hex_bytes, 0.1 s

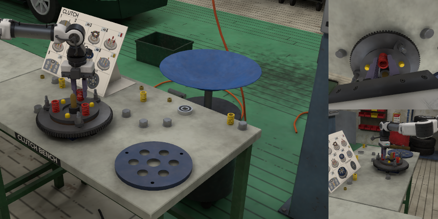R -298 724 1440, 0 100 0, 100 0 -8, 25. Base. Camera 820, 1 48 88, 100 -1 0

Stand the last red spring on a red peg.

800800800800800800A7A800800800
